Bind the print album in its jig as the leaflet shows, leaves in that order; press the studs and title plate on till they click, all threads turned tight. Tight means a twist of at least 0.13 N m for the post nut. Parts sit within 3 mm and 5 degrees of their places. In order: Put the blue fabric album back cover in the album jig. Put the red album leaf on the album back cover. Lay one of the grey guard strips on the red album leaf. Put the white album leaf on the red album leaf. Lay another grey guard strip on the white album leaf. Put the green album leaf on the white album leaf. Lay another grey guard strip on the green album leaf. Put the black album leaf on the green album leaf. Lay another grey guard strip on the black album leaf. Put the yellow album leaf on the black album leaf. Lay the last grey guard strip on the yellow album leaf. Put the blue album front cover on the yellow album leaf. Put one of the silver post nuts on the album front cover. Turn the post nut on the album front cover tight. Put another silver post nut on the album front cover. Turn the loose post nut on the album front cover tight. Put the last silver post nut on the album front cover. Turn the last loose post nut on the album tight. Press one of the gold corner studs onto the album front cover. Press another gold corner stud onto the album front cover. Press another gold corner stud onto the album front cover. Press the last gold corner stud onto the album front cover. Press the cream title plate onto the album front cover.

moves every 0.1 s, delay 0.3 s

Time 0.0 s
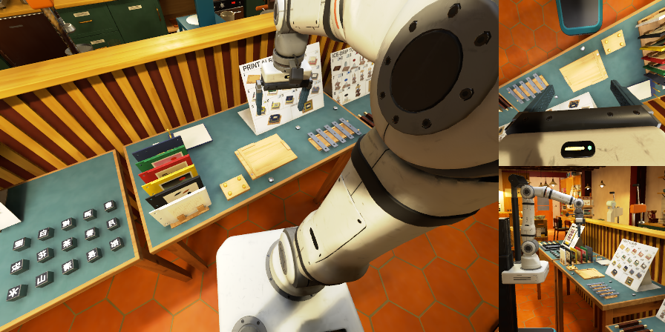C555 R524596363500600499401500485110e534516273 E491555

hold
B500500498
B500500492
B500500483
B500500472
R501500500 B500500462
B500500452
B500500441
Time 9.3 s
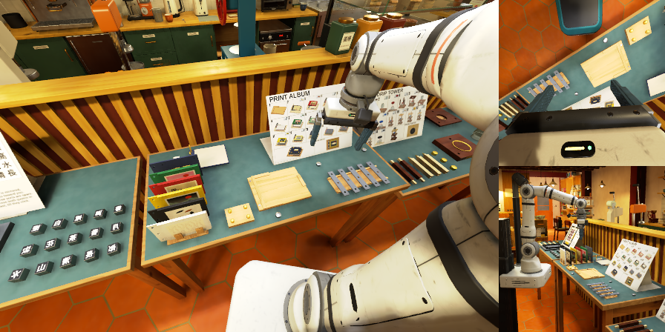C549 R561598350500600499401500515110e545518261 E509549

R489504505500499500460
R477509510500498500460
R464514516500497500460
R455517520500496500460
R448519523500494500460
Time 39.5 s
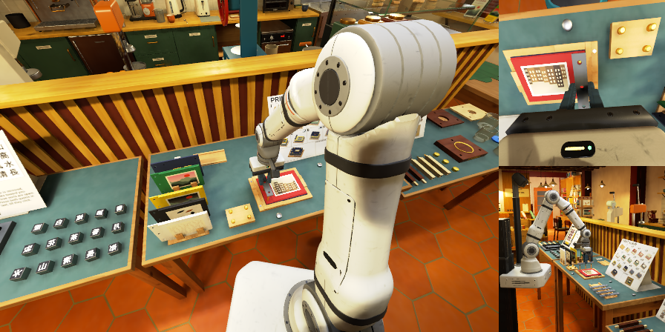C549 R517654360500600499404500472023e533527300 E509549

R500504500
R500504500
R500504500
hold
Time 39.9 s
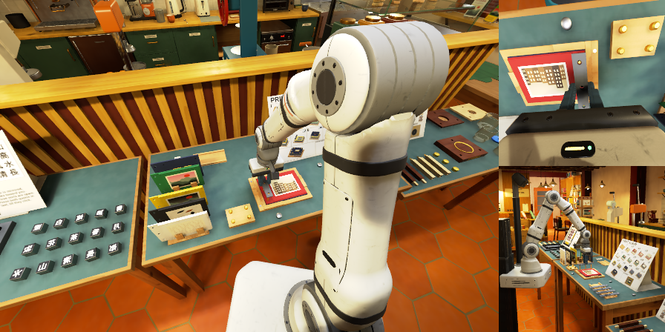C549 R517656360500600500404500472023e533528301 E509549

hold
hold
R500505500
R500511500
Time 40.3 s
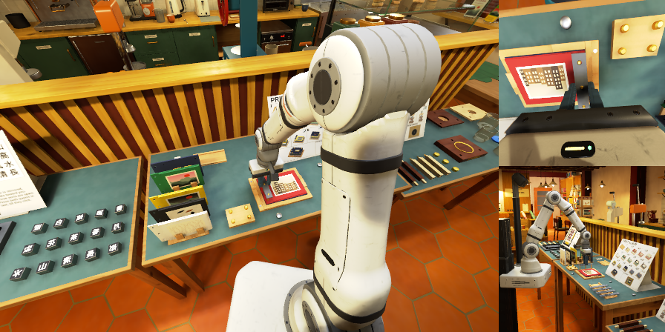C549 R517658360500600500404500472023e532528302 E509549

R500514500
R500513499
R500513499
R500512500
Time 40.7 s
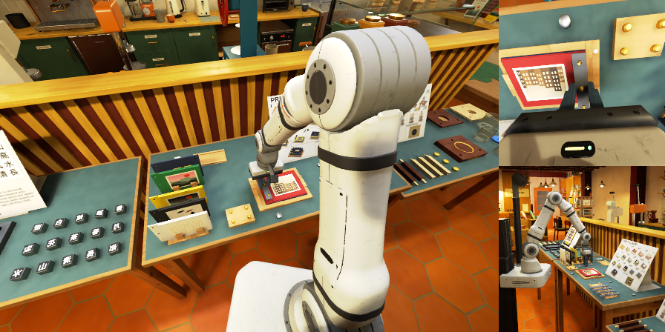C549 R517661360500600499404500472023e532529304 E509549

R500507500
hold
hold
hold
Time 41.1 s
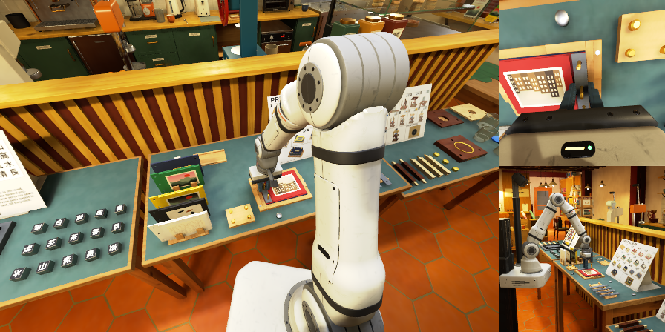C549 R517666360500600499404500472023e531531308 E509549

R500500500500500500511
hold
hold
hold
R500498500
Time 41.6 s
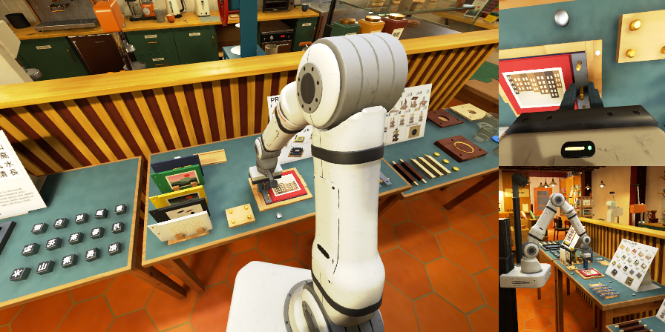C549 R517666360500600500404500472023e531532308 E509549

R500487500
R500475500
R500467500
R499464499500500500492
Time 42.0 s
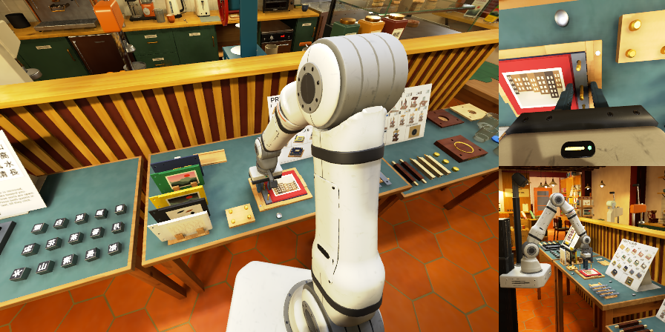C549 R517666360500600500404500472034e531532308 E509549

R495466495499503502500
R490471490497507506500
R485484486494516514500
R482496483490524521500
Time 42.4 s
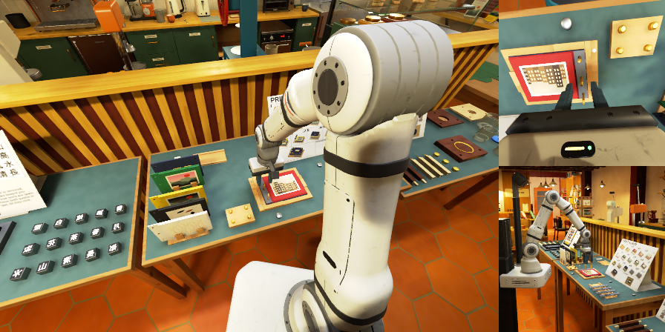C549 R516653360500600500404500472034e533526299 E509549

R479503480486528523500
R476506478482528523500
R475506477480527523500
R476506477478526523500
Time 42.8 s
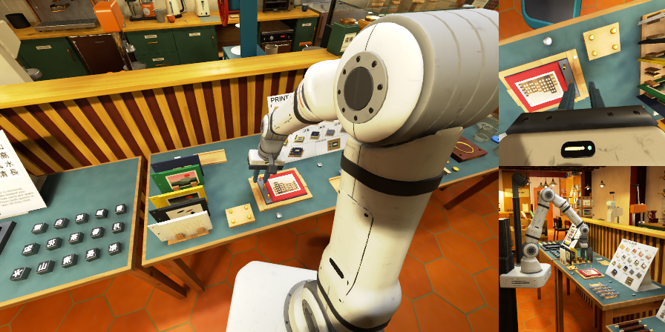C549 R510645354480598493402480495026e537524292 E509549

R476505476475524522500
R476505476472522521500
R477504477470520520500
R478503477469518519500
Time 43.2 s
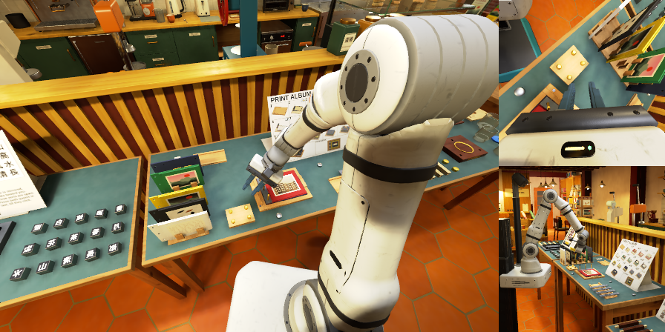C549 R500647344444581483421455543026e539526298 E509549

R478503477467515519500
R479503478467512518500
R481502482470508516500
R481501484475505513500
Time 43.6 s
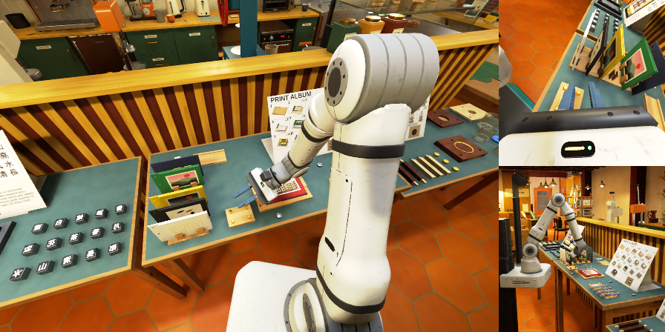C549 R489649334418551475453465581026e540533313 E509549

R480502487486503508500
R480504489
R487503493
hold
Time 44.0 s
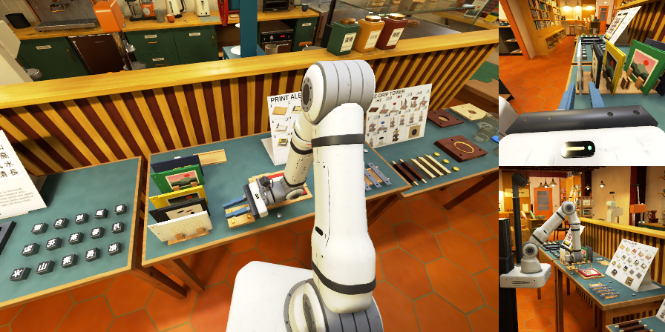C549 R480649326406517472471496596026e537547330 E509549

hold
hold
R492501497499500500500
R485502495
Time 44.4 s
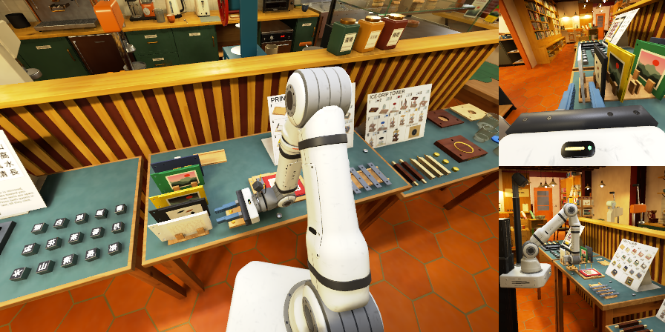C549 R475651323405514472472499596026e532550332 E509549

R481503494
R482502495
R483502495
R485502495
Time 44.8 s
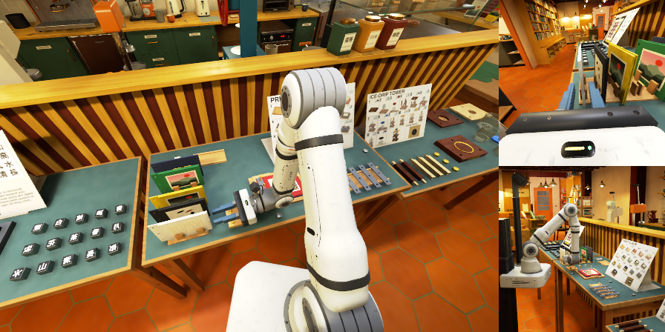C549 R472651322405514472472500596026e529550332 E509549

R491501497
hold
hold
R500500500500500500474
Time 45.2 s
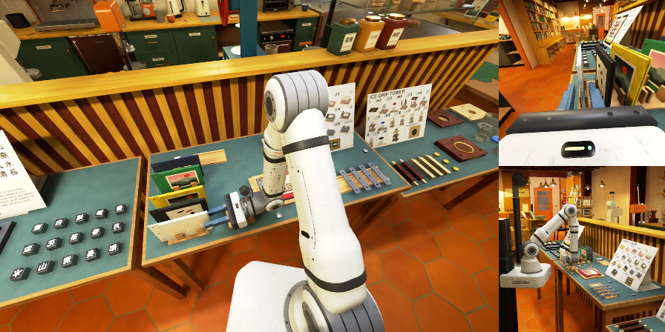C549 R464652320405514472472500596026e522551331 E509549

hold
hold
hold
hold
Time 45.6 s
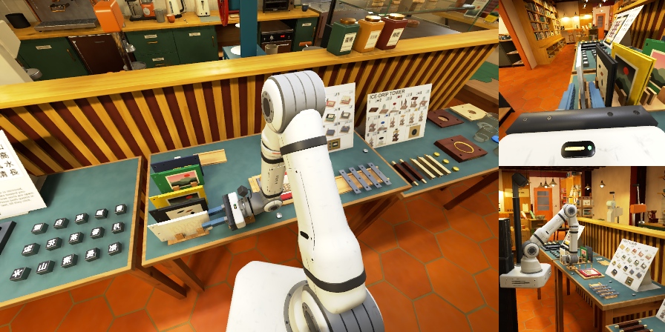C549 R463652320405514472472500596025e521551331 E509549

hold
hold
hold
R500490500
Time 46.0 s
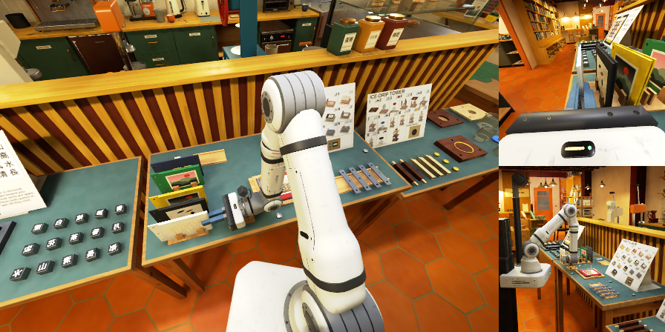C549 R463652320405514472472500596006e521551331 E509549

R500481500
R500475499
R501471500
R506463502
R514457504
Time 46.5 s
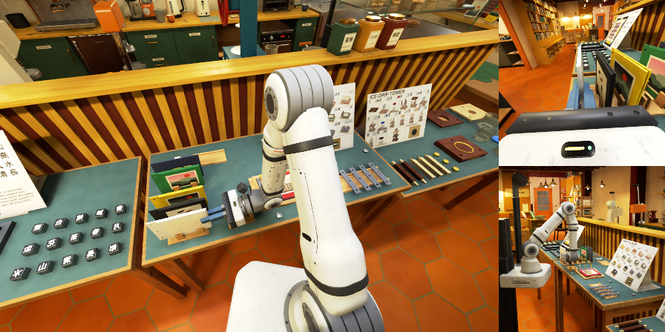C549 R463647320405514472472500596006e522548327 E509549

R529461509
R544471513
R556484517
R561495519
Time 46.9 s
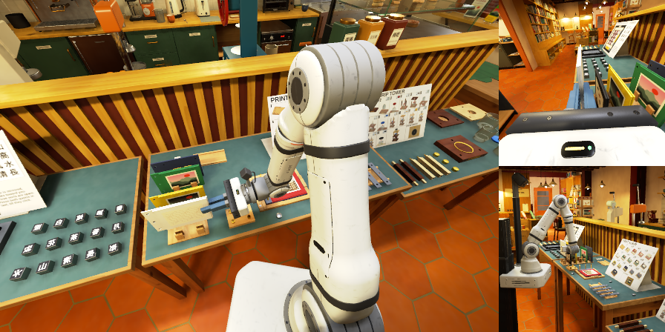C549 R468631321405514472472500596006e529535314 E509549

R561501522
R559504524498499500500
R554507525487500497500
R549511528474501493500
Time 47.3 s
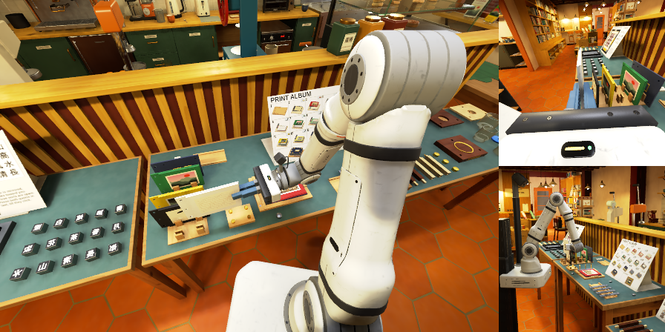C549 R492625329405514472472500596006e545531309 E509549

R542514531466502490500
R537516532463502489500
R534518533462502488500
R534518533462502488500
